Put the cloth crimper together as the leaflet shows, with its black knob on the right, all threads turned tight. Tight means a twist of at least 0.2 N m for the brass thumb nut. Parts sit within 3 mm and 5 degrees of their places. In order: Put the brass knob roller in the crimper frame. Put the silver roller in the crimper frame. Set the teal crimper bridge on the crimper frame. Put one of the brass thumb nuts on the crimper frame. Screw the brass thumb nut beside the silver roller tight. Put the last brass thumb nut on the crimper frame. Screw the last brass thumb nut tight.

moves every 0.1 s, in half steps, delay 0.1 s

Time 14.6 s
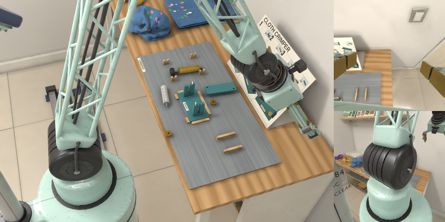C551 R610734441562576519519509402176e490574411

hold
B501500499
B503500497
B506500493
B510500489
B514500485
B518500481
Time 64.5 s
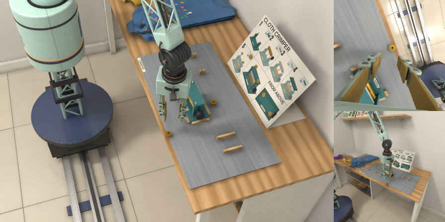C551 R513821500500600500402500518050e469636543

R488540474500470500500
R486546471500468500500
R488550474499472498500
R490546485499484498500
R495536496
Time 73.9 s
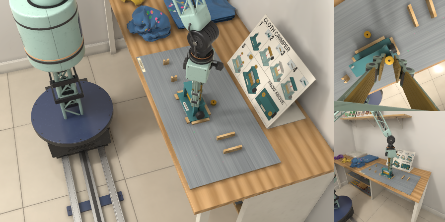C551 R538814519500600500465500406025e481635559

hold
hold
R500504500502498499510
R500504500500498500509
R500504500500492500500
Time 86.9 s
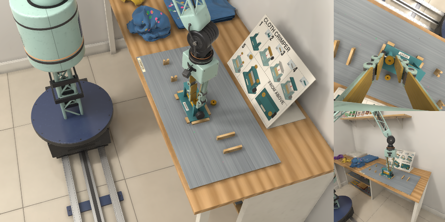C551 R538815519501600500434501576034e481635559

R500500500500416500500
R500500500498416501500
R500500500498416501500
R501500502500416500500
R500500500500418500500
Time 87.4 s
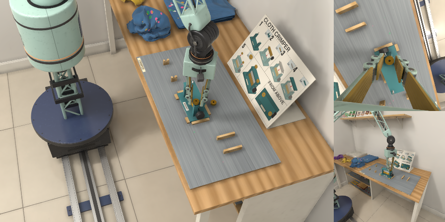C551 R538815519500600499400500510034e481635559

R500500500500418500500
R500500500500416500500
R500500500500416500500
R500500500500424500500
R500500500500452500500
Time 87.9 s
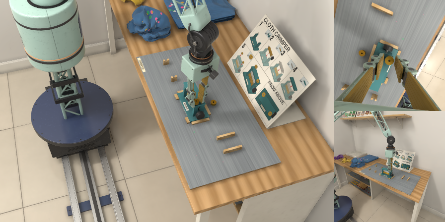C551 R538815519501600500420500440034e481635559

hold
hold
R500500500500502500466
hold
R500500500500504500500
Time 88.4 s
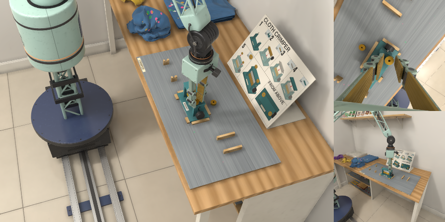C551 R538815519501600500429500429034e481635559

R500500500500508500500
R500500500500518500500
R500500500500544500500
R500500500500570500500
R500500500500582500500
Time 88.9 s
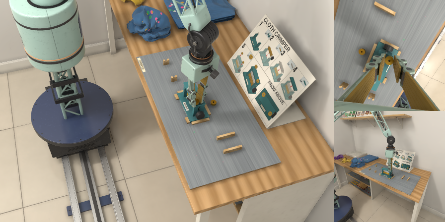C551 R538815519500600500415500447026e481635559

R500500500500584500500
R500500500500584500500
R500500500500584500500
R500500500500584500500
R500500500500584500500
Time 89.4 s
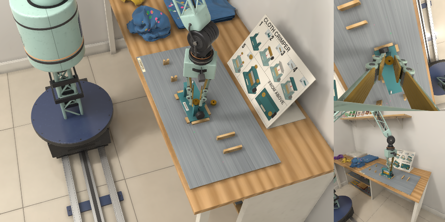C551 R538815519500600499404500527026e481635559

R500500500500584500500
R500500500500584500500
R500500500500584500500
R500500500500584500500
R500500500500584500500
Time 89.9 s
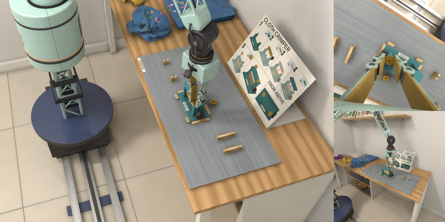C551 R538815519500600499442500581026e481635559

R500500500500584500500
R500500500500584500500
R500500500500584500500
R500500500500584500500
R500500500500584500500
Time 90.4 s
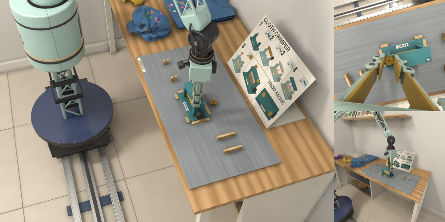C551 R538815519499600500513500599026e481635559

R500500500500586500500
R500500500500586500500
R500500500500588500500
R500500500498588501500
R500500500498588501500
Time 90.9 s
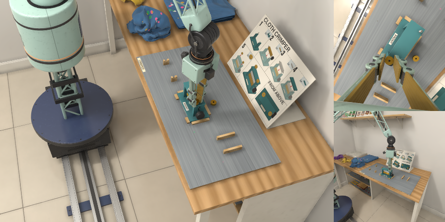C551 R538815519499600500579500562026e481635559

R500500500500586500500
R499500498499588498500
R499500498499588498500
R500500500500588500500
R500500500500588500500
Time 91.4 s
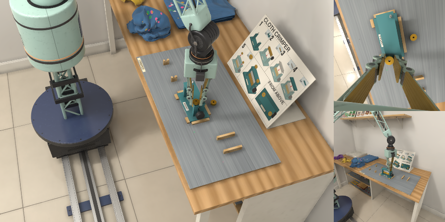C551 R538815519500600500599500488026e481635559

R499500498500588500500
R499500498500588500500
R499500498500586500500
R499500498500586500500
R500500500498584501500
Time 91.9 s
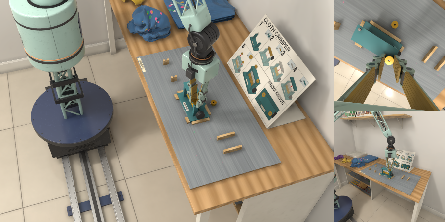C551 R538815519500600501562501422026e481635559

R499500498498584501500
R500500500499584498500
R499500498499584498500
R499500498500584500500
R499500498499584503500
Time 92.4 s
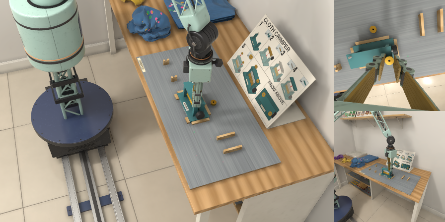C551 R538815519501600500491500400026e481635559

R500500500498566501500
R500500500499534498500
hold
hold
R500500500501498502510
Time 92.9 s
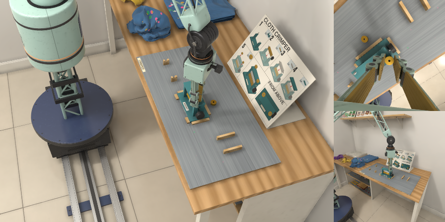C551 R538815519500600500455500411025e481635559

R500500500500496500508
R500500500500492500500
R500498500499482498500
R500500500500456500500
R498500501500428500500
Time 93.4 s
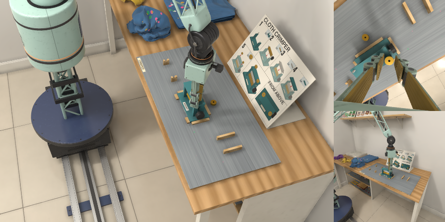C551 R538815519500600500464500407034e481635559

R500500500500414500500
R500500500500412500500
R500500500498412501500
R500500500498412501500
R498498501500412500500
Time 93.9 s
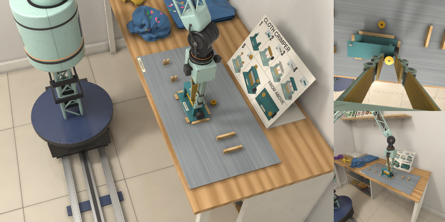C551 R538815519500600500538500408034e481635559

R498500501500414500500
R500500500500416500500
R500500500501416502500
R500500500501416502500
R500502500500416500500
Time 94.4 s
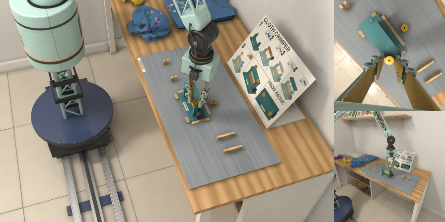C551 R538815519500600500592500460034e481635559

R500500500500416500500
R500498500500416500500
R500500500500416500500
R500500500500418500500
R500500500500418500500
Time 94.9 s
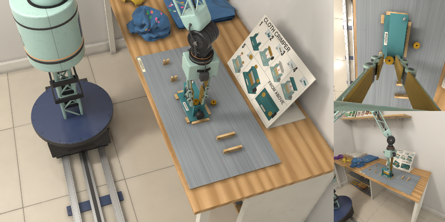C551 R538815519500600500594500534034e481635559

R500500500500416500500
R500500500500416500500
R500500500500416500500
R500500500501416502500
R500500500501416502500
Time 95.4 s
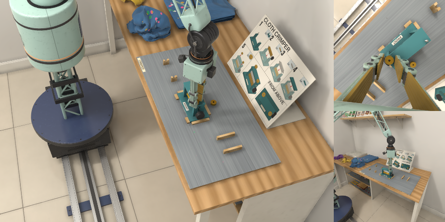C551 R538815519500600500545500589034e481635559

R500500500500416500500
R500500500500416500500
R500500500500416500500
R502500499500416500500
R500500500500416500500
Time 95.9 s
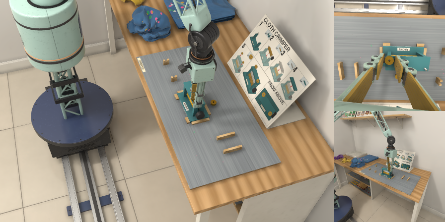C551 R538815519500600500465500594034e481635559

R500500500500416500500
R500500500500418500500
R500500500500418500500
R500500500500416500500
R500500500500416500500
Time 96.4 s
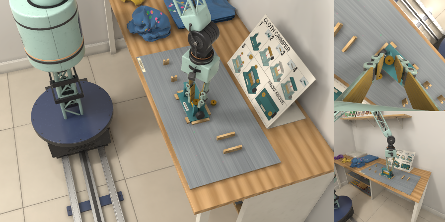C551 R538815519500600500414500551034e481635559

R500500500500416500500
R500500500500416500500
R500500500500416500500
R500500500500416500500
R500500500500416500500
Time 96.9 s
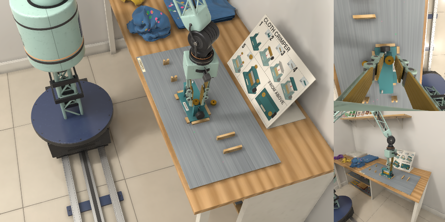C551 R538815519500600500404500471034e481635559

R500500500500416500500
R500500500500428500500
R500500500500460500500
R500500500
R500500500500500500500
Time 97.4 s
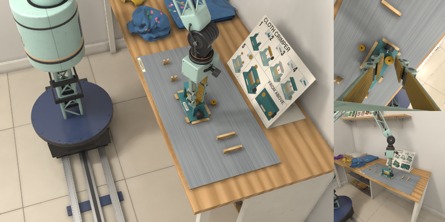C551 R538815519500600500429500430034e481635559

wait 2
R500500500500502500466
hold
R500500500500508500500
R500500500500518500500
R500500500500544500500
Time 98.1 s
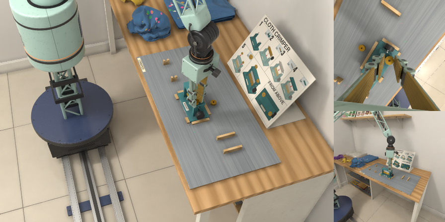C551 R538815519500600500427500432025e481635559

R500500500500568500500
R500500500500582500500
R500500500500584500500
R500500500500584500500
R500500500500584500500
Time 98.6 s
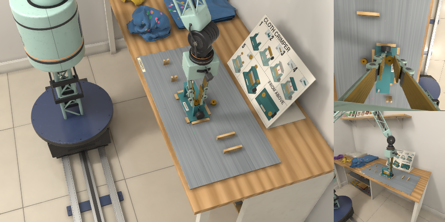C551 R538815519500600500402500482024e481635559

R500500500500586500500
R500500500500588500500
R500500500500588500500
R500500500500586500500
R500500500500586500500
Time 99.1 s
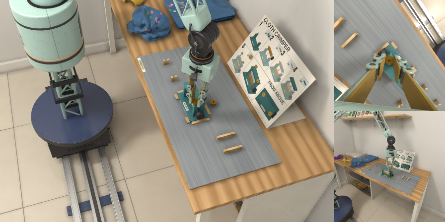C551 R538815519499600500417500556024e481635559

R500500500500588500500
R500500500500588500500
R500500500500586500500
R500500500500586500500
R500500500500588500500
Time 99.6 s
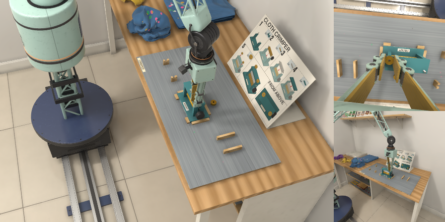C551 R538815519499600500480500598024e481635559

R500500500500588500500
R500500500500588500500
R500500500500586500500
R500500500500588500500
R500500500498588501500
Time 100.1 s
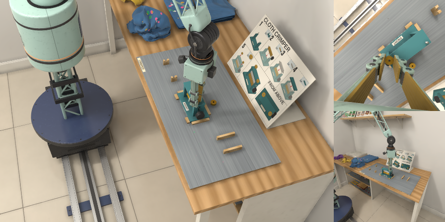C551 R538815519500600501555500583024e481635559

R500500500498588501500
R500500500500586500500
R500500500500586500500
R500500500500586500500
R500500500500588500500
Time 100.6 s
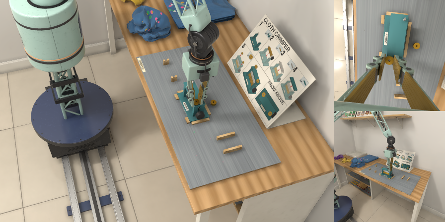C551 R538815519500600500598500520024e481635559

R500500500500588500500
R500500500500586500500
R500502500500584500500
R500502500500584500500
R500502500500584500500
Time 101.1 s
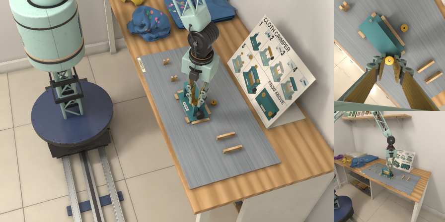C551 R538815519500600500584500446024e481635559

R500502500500584500500
R500502500500584500500
R500502500500584500500
R500502500500584500500
R500502500500584500500
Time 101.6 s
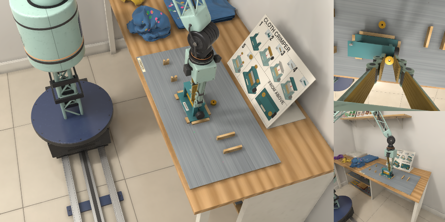C551 R538815519500600500524500403024e481635559

R500502500498584501500
R500502500498580501500
R500502500500554500500
hold
hold
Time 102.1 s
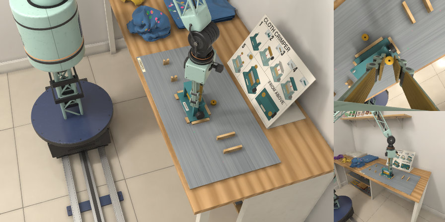C551 R538815519500600500458500409024e481635559

hold
R500502500500498500510
R500502500500496500500
R500502500500492500500
R500500500500482500500
R500498500500456500500
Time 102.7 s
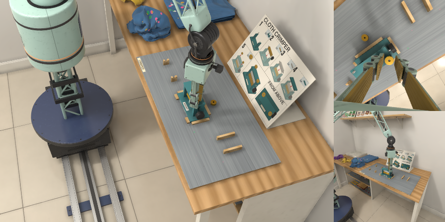C551 R538815519500600500460500408034e481635559

R500498500500430500500
R500500500500416500500
R500500500500414500500
R500500500500414500500
R500500500500414500500
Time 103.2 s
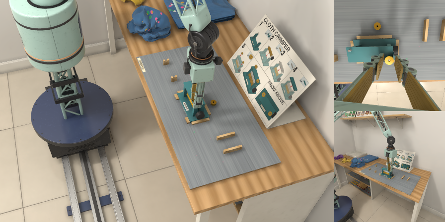C551 R538815519500600500523500403034e481635559

R500500500500414500500
R500500500500414500500
R500500500501414502500
R500500500501414502500
R500500500500414500500
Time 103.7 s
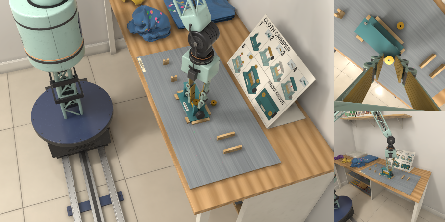C551 R538815519499600500585500447034e481635559

R500500500500414500500
R500500500500416500500
R500500500500416500500
R500500500500414500500
R500500500500414500500
